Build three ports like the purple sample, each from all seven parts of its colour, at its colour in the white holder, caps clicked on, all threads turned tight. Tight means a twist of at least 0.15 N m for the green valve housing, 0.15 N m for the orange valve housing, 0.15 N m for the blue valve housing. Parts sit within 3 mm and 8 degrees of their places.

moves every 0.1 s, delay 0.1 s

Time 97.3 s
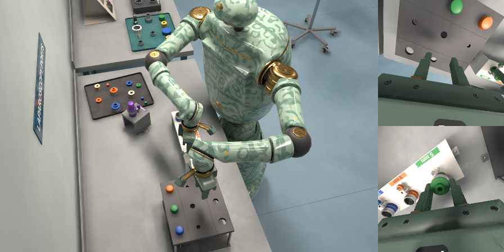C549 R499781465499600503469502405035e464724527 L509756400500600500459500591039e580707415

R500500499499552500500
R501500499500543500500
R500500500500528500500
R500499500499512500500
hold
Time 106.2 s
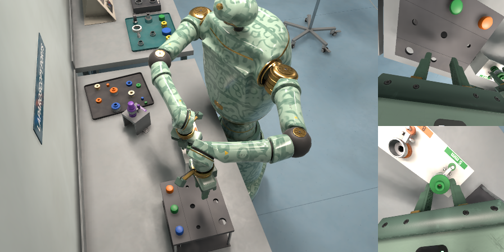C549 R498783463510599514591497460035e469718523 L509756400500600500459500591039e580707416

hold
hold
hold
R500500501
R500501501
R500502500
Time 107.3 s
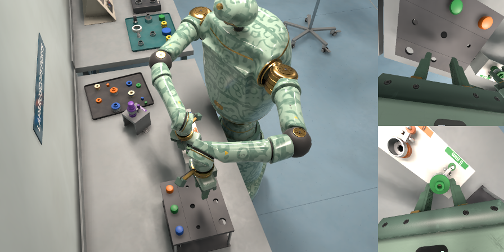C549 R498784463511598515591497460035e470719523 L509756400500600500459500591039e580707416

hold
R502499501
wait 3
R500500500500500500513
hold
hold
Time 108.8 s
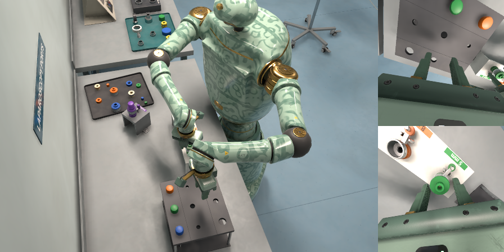C549 R499783464505600507592499460048e465717526 L509756400500600500459500591039e580707416

R501495503495501503500
R500499501499500501500
hold
hold
R501499501500500500475
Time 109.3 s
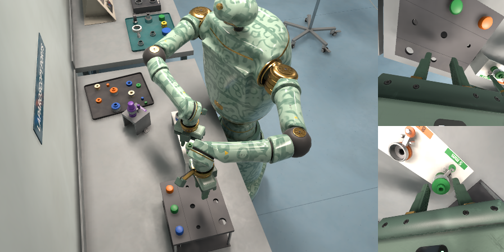C549 R499781465500600501591500459048e464716527 L509756400500600500459500591039e580707415

hold
hold
hold
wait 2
R500501500500514500500
R500502500500530500500
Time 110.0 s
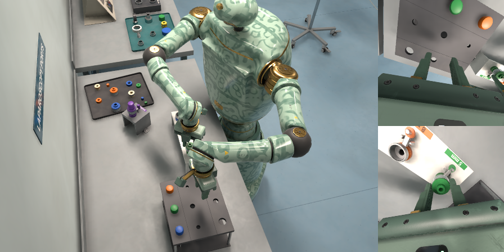C549 R499781465501600501587500452035e464716527 L509756400500600500459500591039e580707416

R500502500500543501500
R500502500500552501500
R500502500500555500500
R500502500500556500500e500516502
R500502500500557501500
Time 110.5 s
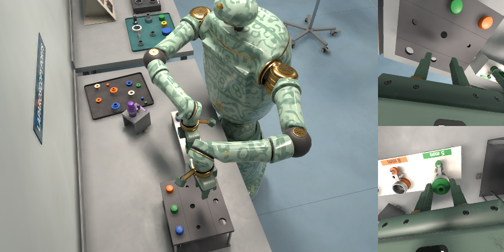C549 R499781465500600501511501401035e464722527 L509756400500600500459500591039e580707416

R500502500500556501500
R500502500500557500500
R500502500499555500500
R501502500500547500500
R501502500500536500500
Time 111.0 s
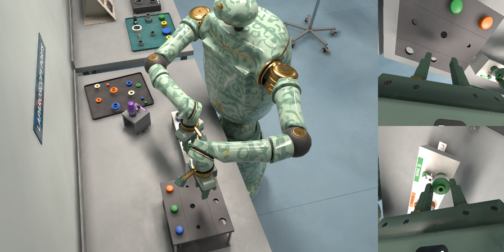C549 R499781465500600501422500438035e464728528 L509756400500600500459500591039e580707416

R501502500500521500500
R501502500500507500500
hold
hold
R501502500500500500512
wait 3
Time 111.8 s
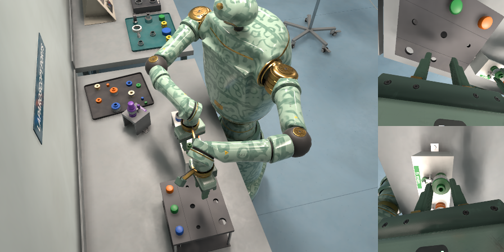C549 R499781465499600501411500454035e465729528 L509756400500600500459500591039e580707416

hold
hold
R500498501500492500500
R500497501500479500500
R500497501500465500500
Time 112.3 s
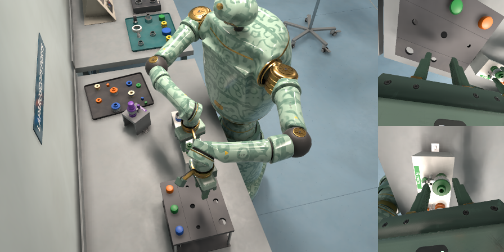C549 R499782465499600501416500445047e464728527 L509756400500600500459500591039e580707416

R500498500500452499500
R501499500500446499500e498491500
R501499501500445500500
R500499501500444500500
R500499500500444500500
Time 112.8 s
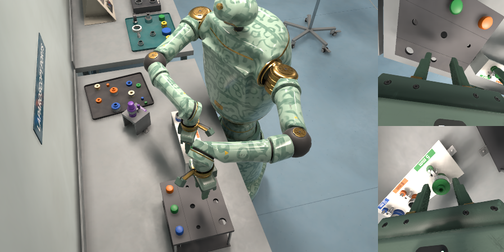C549 R499781465500600501496501400047e463721527 L509756400500600500459500591039e580707416

R500499500500444500500
R501500501500444500500
R501500501500444500500
R500499500500444500500
R500499500500444500500e500494500
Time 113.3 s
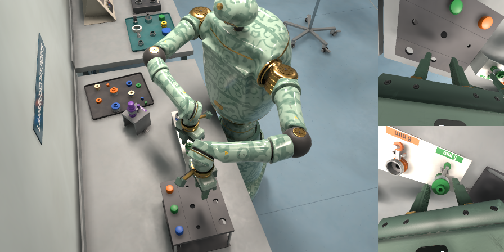C549 R499781465500600501586500450047e464715527 L509756400500600500459500591039e580707416

R500499501500444499500
R500500501500444499500
R500500500500444500500
R501499500500444500500
R501499501500444500500
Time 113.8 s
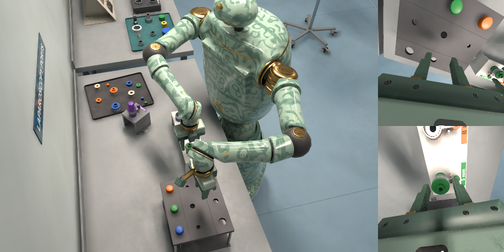C549 R499781465500600501585499553047e465711526 L509756400500600500459500591039e580707415

R500500501500444500500
R500500501500444500500
R500499500500444500500
R500499500500443500500
R500499500500449500500
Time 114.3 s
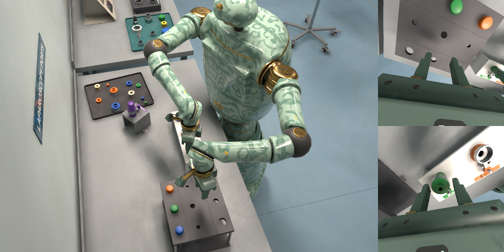C549 R499781465500600501493499600047e466707526 L509756400500600500459500591039e580707415

R501500501500458500500
R501500501501473500500
R500499500500488500500
R500499500
hold
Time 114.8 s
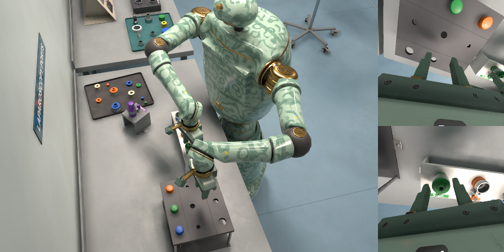C549 R499781465500600501442499581047e466706526 L509756400500600500459500591039e580707415

hold
hold
R500500501
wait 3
R500499501500500500483
hold
hold
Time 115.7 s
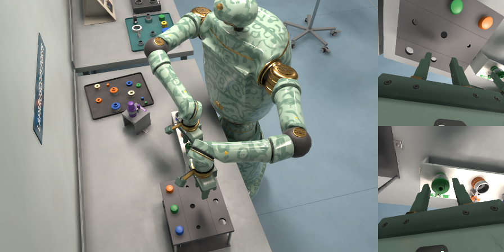C549 R499781465500600501442500582034e466705526 L509756400500600500459500591039e580707415

hold
hold
hold
hold
hold
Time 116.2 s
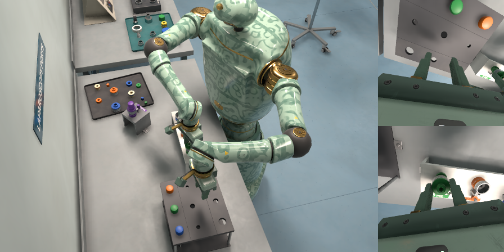C549 R499781465500600501442500582035e466706526 L509756400500600500459500591039e580707415

hold
hold
hold
hold
hold
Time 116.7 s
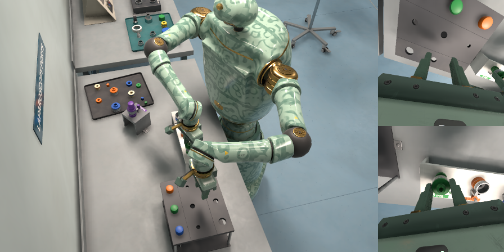C549 R499781465500600500442500582035e466706526 L509756400500600500459500591039e580707415

hold
hold
hold
hold
hold
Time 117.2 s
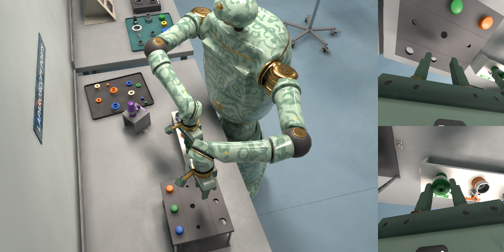C549 R499781465500600500442500582035e466706526 L509756400500600500459500591039e580707415

hold
hold
hold
hold
R500499501501500500500
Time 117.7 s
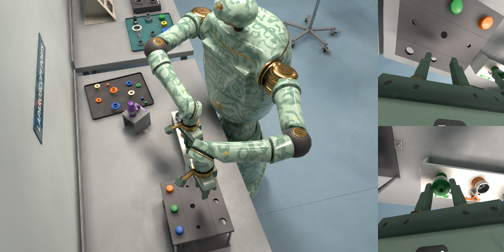C549 R499781465500600500442500582035e466706526 L509756400500600500459500591039e580707415

hold
hold
R500500501
hold
hold
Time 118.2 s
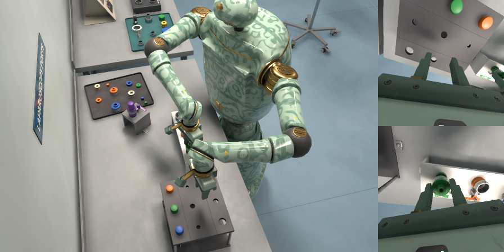C549 R499781465500600501442499582035e466706526 L509756400500600500459500591039e580707415

hold
R500499501500500500505
hold
hold
hold
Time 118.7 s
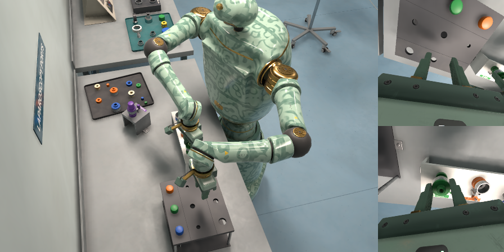C549 R499781465501600501442500582035e466706526 L509756400500600500459500591039e580707415

hold
hold
hold
hold
R500500501
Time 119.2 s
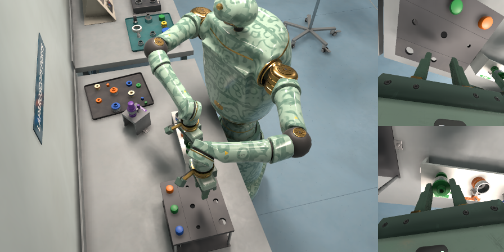C549 R499781465500600500442500582035e466706526 L509756400500600500459500591039e580707415

hold
hold
hold
hold
hold
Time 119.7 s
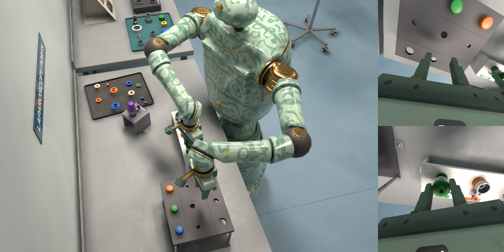C549 R499781465501600500442500582035e466706526 L509756400500600500459500591039e580707415

hold
hold
hold
hold
hold
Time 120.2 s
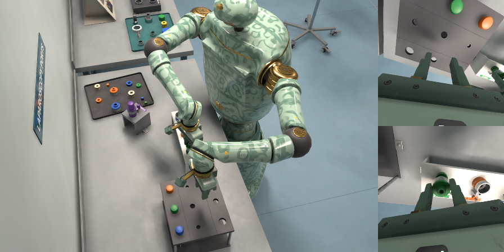C549 R499781465500600500442500582035e466706526 L509756400500600500459500591039e580707415

hold
hold
hold
hold
hold
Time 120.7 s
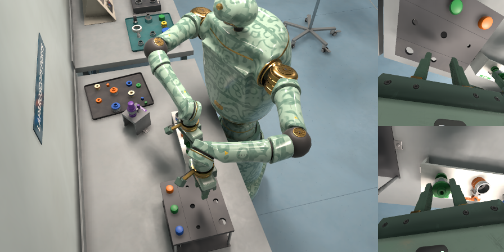C549 R499781465500600500442500582035e466706526 L509756400500600500459500591039e580707415

hold
hold
hold
hold
hold
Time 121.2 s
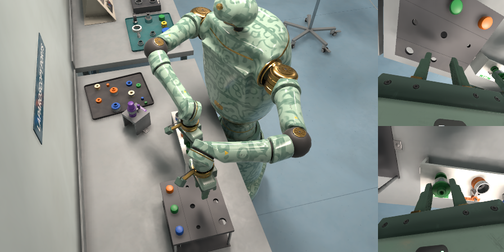C549 R499781465500600501442499582035e466706526 L509756400500600500459500591039e580707415

hold
hold
hold
hold
hold
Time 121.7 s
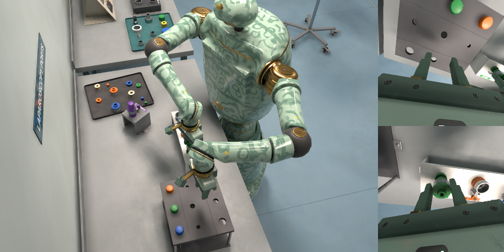C549 R499781465500600501442499582036e466706526 L509756400500600500459500591039e580707415

hold
hold
hold
hold
R500499501501500500490
R500499500501500499500
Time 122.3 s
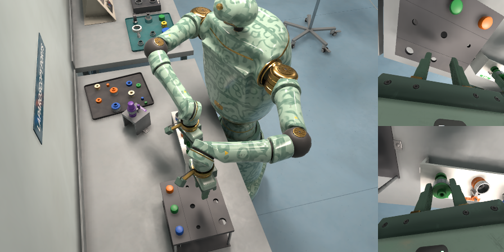C549 R499781465500600501442499582036e466706526 L509756400500600500459500591039e580707415

R500498500501500497500
R500498500502500496500
R499498500503500496500
R500499499503500497500
R500499499502500497500
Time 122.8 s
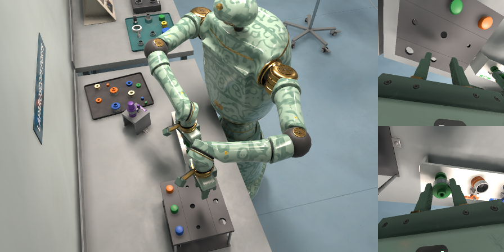C549 R499781465506600505442499582035e466707525 L509756400500600500459500591039e580707415

R499499500501500498500
hold
hold
hold
R500498501500513500500
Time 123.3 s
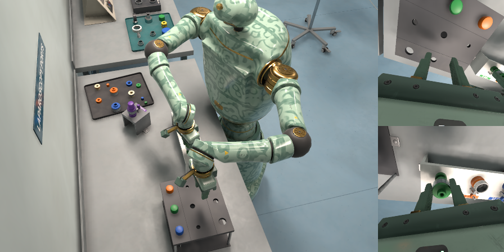C549 R499781464508599507442499582035e466708525 L509756400500600500459500591039e580707415

R500498501500527500500e493505505
R500499502500538500500
R500499502500544500500
R500499502500541500500
R501499501500535500500
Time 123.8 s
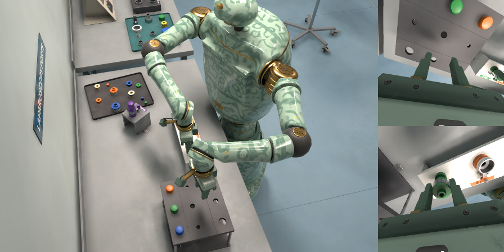C549 R498780465510599500507499600035e462710529 L509756400500600500459500591039e580707416

R501499501500530500500
R501500502500525500500
R500500501500515500500
R500499501
hold
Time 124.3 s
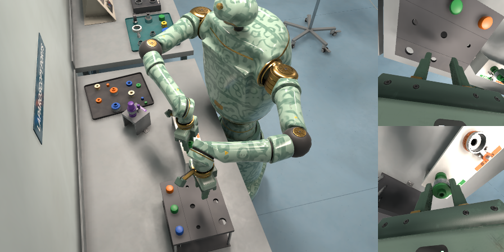C549 R499780465510599497543499590035e460711530 L509756400500600500459500591039e580707416

R500499500500500500500
R500499500
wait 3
R501500501
R501502501
R500503500
R500503500
R500503501
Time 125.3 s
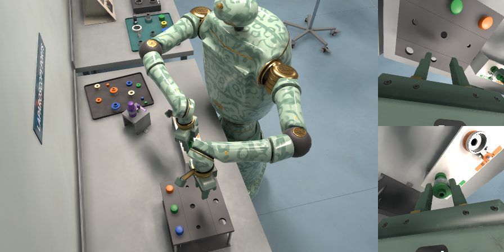C549 R499781465510599497543499590035e460711530 L509756400500600500459500591039e580707416

R500503501
R500502501
R501501500
R501501500
hold
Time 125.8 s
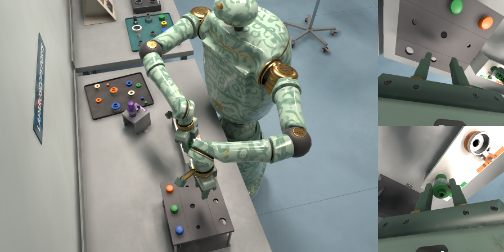C549 R499783465510599497543499590035e460712530 L509756400500600500459500591039e580707416

hold
R500499501500500500512
hold
hold
hold
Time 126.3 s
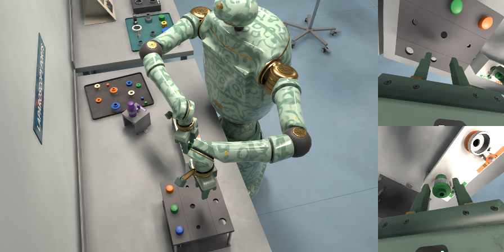C549 R499783465510599497543499590047e460712530 L509756400500600500459500591039e580707416

hold
hold
R500499500500489501500
R501498500500476502500
R502497499500463503500
R502496499500454504500
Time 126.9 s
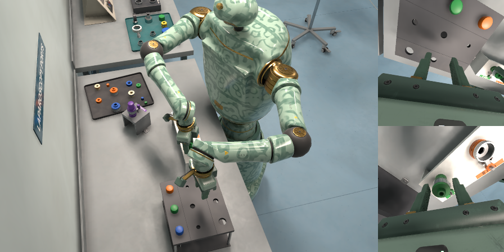C549 R499783465508600500510499599047e463710528 L509756400500600500459500591039e580707416

R502496500499450505500
R502496501498449505500
R501497501499449503500
R501498500500453501500
R500499500500461500500
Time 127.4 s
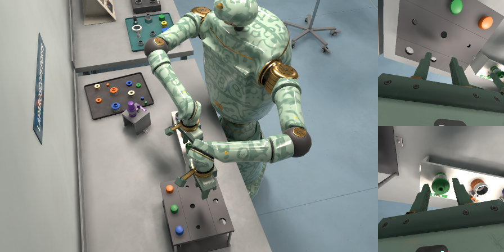C549 R500781465501600501425500566047e467705526 L509756400500600500459500591039e580707416

R500500501500471500500
R500500501500485500500
R501499501500495500500
R500499500
hold
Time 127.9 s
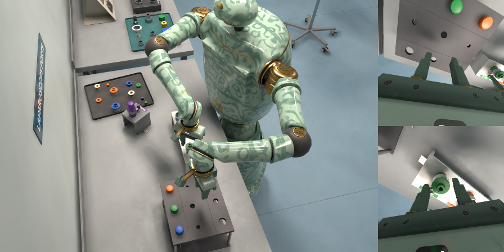C549 R499781465501600501410500543047e467704526 L509756400500600500459500591039e580707416

R501500501500501500497
R501500501499501500496
hold
R500499500500500500497
hold
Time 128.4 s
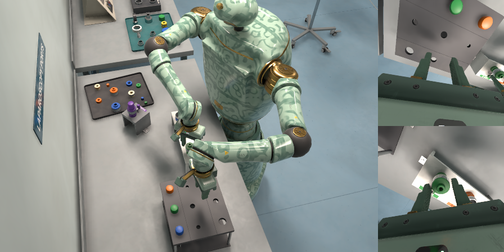C549 R499781465501600501410500543040e467704526 L509756400500600500459500591039e580707416

R500500500500500500497
R500500501
R500499501500500500497
hold
hold
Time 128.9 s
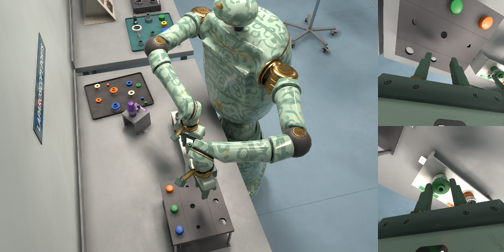C549 R499781465501600501410500543036e467704526 L509756400500600500459500591039e580707416

hold
hold
R501499501500500500494
hold
hold
R500500500
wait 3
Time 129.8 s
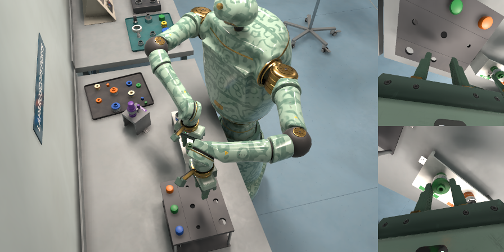C549 R499781465501600501410500543036e467704526 L509756400500600500459500591039e580707416

R500500501500514500500
R500502501500531500500e498508499
R500502500500544500500
R500502500500552500500
R500502500500556500500
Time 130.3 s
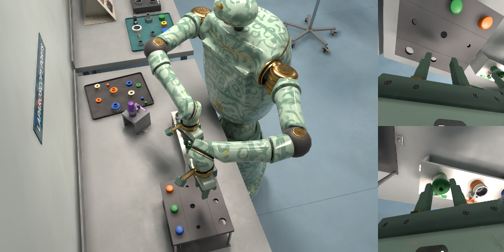C549 R499781465501600501453500588036e466707526 L509756400500600500459500591039e580707416

R500502500500557500500
R500502500500558500500
R500502500501558500500
R500502500501557500500
R500502501500558501500e497510502
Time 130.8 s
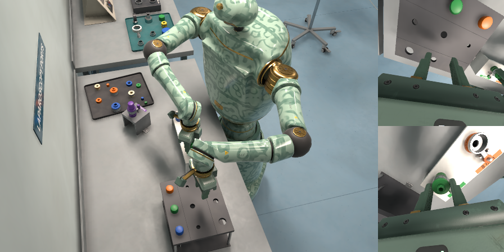C549 R499781465501600501557499582036e465709526 L509756400500600500459500591039e580707415

R500502501500558500500
R500502500500557500500
R500501500500558500500
R500501500500559500500
R500501500500559500500
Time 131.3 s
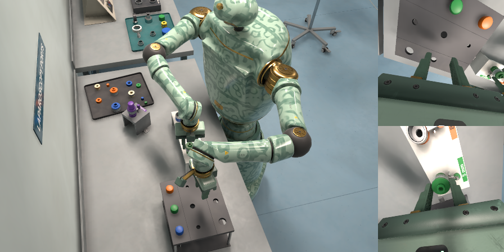C549 R499782465500600500599500487036e464714527 L509756400500600500459500591039e580707416

R500501500501557500500
R500501500500550500500
R501501500500542500500
R501501500500536500500e500511500
R501501500500531500500
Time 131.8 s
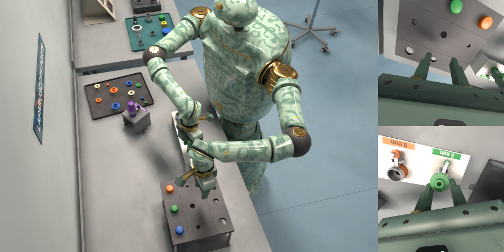C549 R499782465500600501552501415035e463718527 L509756400500600500459500591039e580707416

R502501500500527500500
R503501500500523500500
R504502499500514500500
hold
hold
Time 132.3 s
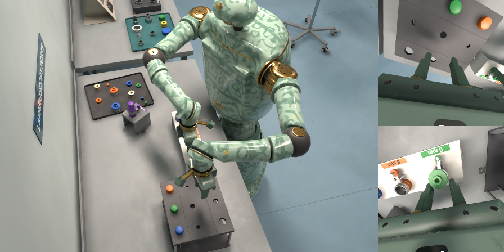C549 R498782465499600502522502402033e463719527 L509756401500600500459500591039e580707416

R505501499499499499500
R505501499499498498500
R504501499500497498500
R503501499501497497500
R502500499501497497500
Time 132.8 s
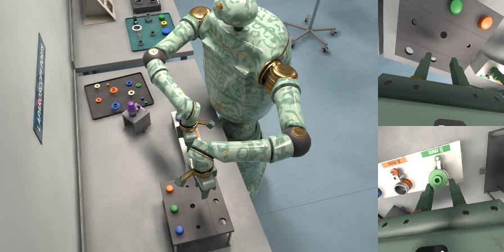C549 R498782465501600503525502403033e463719527 L509756400500600500459500591039e580707416

R501500499501496496500
R500500499501496496500
R499500499502497496500
R498499499503498495500
R498499499503498495500
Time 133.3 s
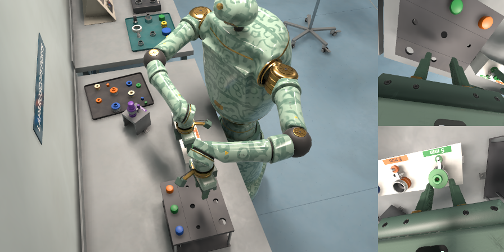C549 R497782465510599508530505405033e464720527 L509756400500600500459500591039e580707416

R498499499502499495500
R498500499502500495500
R498500499503500495500
R499500499503500495500
R499500499502500496500
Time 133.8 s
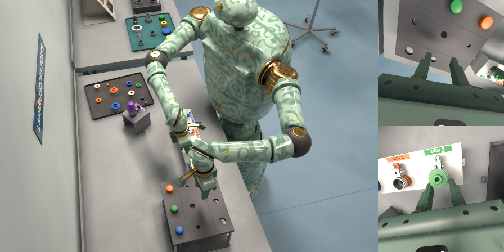C549 R496782464518597513531507405032e465721526 L509756400500600500459500591039e580707416

R499499499501500497500
hold
R500499500500500499500
hold
hold
